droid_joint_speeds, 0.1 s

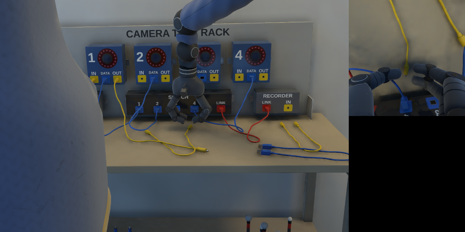R joints 92 44 -115 81 -62 -1 59, 888 -414 831, 13 -2 -99, 35 93 3, 23, tips 0 -24 158, 15 22 160, -15 22 160. Torso joints 749. Camera -501 -284 1294, 95 -5 -30, -6 -100 -3

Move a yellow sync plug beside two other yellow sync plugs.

[-0.03, 0.01, 0.00, 0.01, 0.02, -0.02, 0.00, 0.85, 0.000, 0.000, 0.000, 0.000, 0.000, 0.000, 0.000, 0.000, 0.000, 0.000]
